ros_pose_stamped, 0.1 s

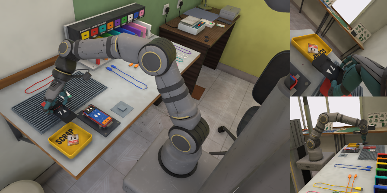R 495 161 51, -3 1 -100, -1 100 1, 27, tips 13 12 91, 13 67 91, 5 38 54. Base. Camera 10 416 586, 35 -65 -67, -82 -56 11
pose: {position: {x: 0.4954, y: 0.1606, z: 0.0507}, orientation: {x: 0.005, y: -1.000, z: -0.003, w: 0.013}}
gripper: {position: 0.0272}
thumb: {thumb_x: 0.0132, thumb_y: 0.0124, thumb_z: 0.0910}
index: {index_x: 0.0133, index_y: 0.0669, index_z: 0.0914}
middle: {middle_x: 0.0054, middle_y: 0.0376, middle_z: 0.0537}
base: {forward: 0.0000, left: 0.0000, turn_left: 0.000}

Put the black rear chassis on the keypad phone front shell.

pose: {position: {x: 0.4486, y: 0.1222, z: 0.0503}, orientation: {x: 0.004, y: -1.000, z: 0.001, w: 0.021}}
gripper: {position: 0.0120}
thumb: {thumb_x: 0.0133, thumb_y: 0.0192, thumb_z: 0.0898}
index: {index_x: 0.0142, index_y: 0.0598, index_z: 0.0897}
middle: {middle_x: 0.0054, middle_y: 0.0381, middle_z: 0.0529}
base: {forward: -0.0001, left: 0.0000, turn_left: 0.000}
